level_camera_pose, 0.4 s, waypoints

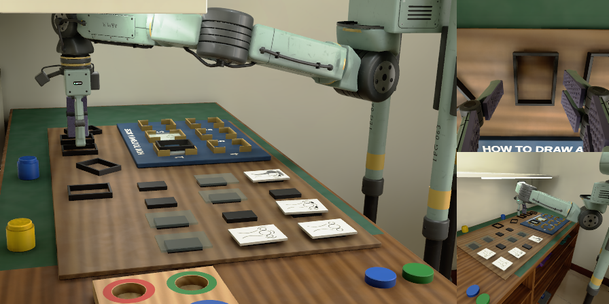R -318 358 1382, 1 100 0, -28 0 96, 70. Base. Camera 1209, 1 27 96, 100 -2 0
R421590596501600500472500596070 B500500500

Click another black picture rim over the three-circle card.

R420594596500600500473500596070
